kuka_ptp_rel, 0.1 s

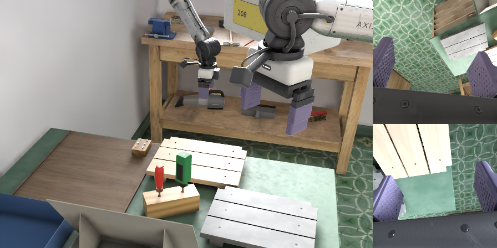R joints -47 80 -58 123 -23 -43 153, -74 -403 306, -1 0 -100, -78 -63 1, 93. L joints 108 71 -97 108 99 -98 37, 461 410 731, 0 0 -100, 0 -100 0, 94. Torso joints 753. Base. Camera 979 856 1088, -53 -69 -50, -80 60 2

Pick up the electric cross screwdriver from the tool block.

; hold
